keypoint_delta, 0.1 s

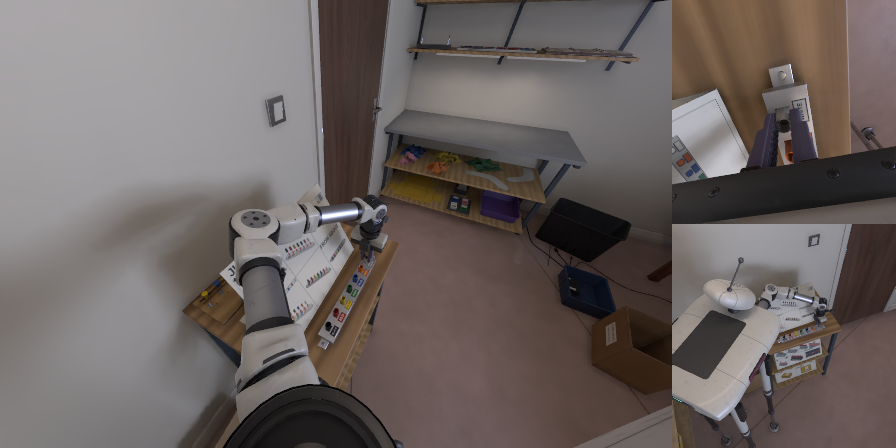R 110 636 534, 0 100 -1, 88 0 -47, 15. Base. Camera 675, 0 66 75, 100 0 0

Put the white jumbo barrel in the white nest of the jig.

R500503500512499493487499507 B500500500
